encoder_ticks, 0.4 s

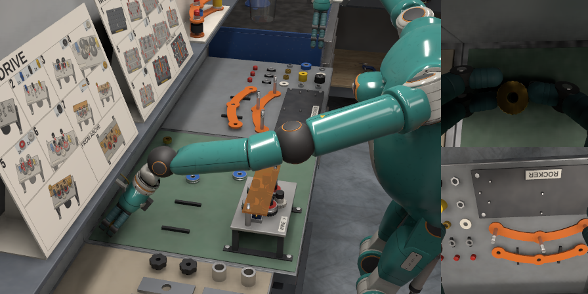R joints 81 92 -38 126 -64 105 150, 321 -296 253, 0 0 -100, -1 100 0, 126, tips 0 -75 146, 12 74 147, -12 74 147. L joints 76 48 -66 29 -99 43 -95, 738 472 7, 58 12 -80, -1 -99 -16, 21, tips 0 19 128, 12 -18 129, -12 -20 130. Torso joints 474. Base. Camera 216 1522 919, 20 -83 -52, -97 -23 0
2968,3094,1615,3482,1324,3245,3751,126,0,-75,146,12,74,147,-12,74,147,2917,2597,1298,2380,925,2534,969,21,0,19,128,12,-18,129,-12,-20,130,474,0,0,2048

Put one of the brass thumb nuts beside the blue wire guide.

2968,3095,1615,3482,1324,3244,3752,126,0,-75,146,12,74,147,-12,74,147,2916,2704,1254,2588,846,2567,1172,3,0,15,127,12,-14,129,-12,-13,128,474,0,0,2048
